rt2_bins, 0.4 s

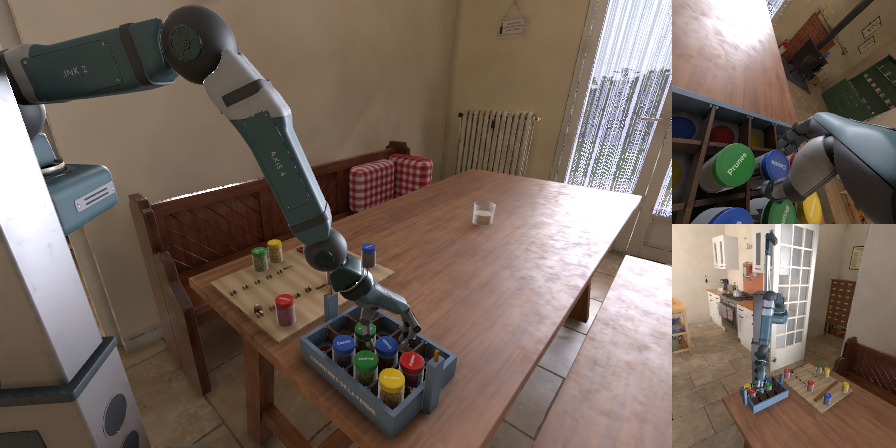R -2 -609 828, -10 -1 -100, 1 -100 1, 52, tips 15 14 124, 24 80 126, 6 80 125. Base. Camera -525 -482 1303, 92 -6 -39, -7 -100 -2

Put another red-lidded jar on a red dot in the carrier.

0 158 152 162 128 132 145 119 128 128 128 128 128 128 128 128 128 128 128 128
